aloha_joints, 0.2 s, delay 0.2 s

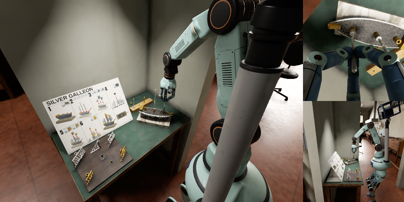R joints 15 11 119 5 42 -37, 387 -98 187, 3 2 -100, 95 31 3, 1, tips 0 -9 146, 8 4 146, -7 4 147. Torso joints 285. Base. Camera -75 465 705, 58 -56 -60, -67 -74 5
[0.261, 0.194, 2.076, 0.084, 0.730, -0.638, 0.01, 0.000, -0.009, 0.146, 0.008, 0.004, 0.146, -0.007, 0.004, 0.147, 0.285, 0.000, 0.000, 0.000]

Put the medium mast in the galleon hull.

[0.260, 0.195, 2.077, 0.085, 0.727, -0.638, 0.04, 0.000, -0.012, 0.146, 0.011, 0.006, 0.146, -0.010, 0.006, 0.147, 0.285, 0.000, 0.000, 0.000]
